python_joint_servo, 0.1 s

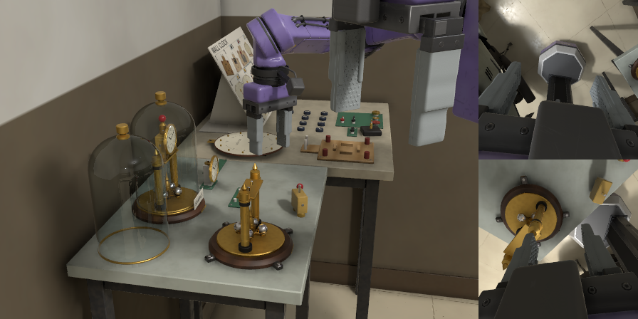R joints 146 110 33 130 -63 -121 147, 353 -393 185, 1 1 -100, -98 -20 -1, 59. L joints 142 19 46 82 -9 -99 70, 532 125 414, 0 0 -100, 0 -100 0, 94. Torso joints 820. Base. Camera 836 473 551, -40 -84 -37, -90 44 -2
right.servo_j([2.541, 1.917, 0.582, 2.270, -1.095, -2.107, 2.574])
right.gripper.move(0.059)
left.servo_j([2.474, 0.338, 0.807, 1.423, -0.151, -1.734, 1.215])
left.gripper.move(0.094)
torso.move(0.820)
base.move(0.000, 0.000, 0.000)

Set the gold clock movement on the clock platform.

right.servo_j([2.419, 2.232, 0.712, 2.388, -1.144, -2.313, 2.088])
left.servo_j([2.474, 0.339, 0.807, 1.423, -0.152, -1.734, 1.215])
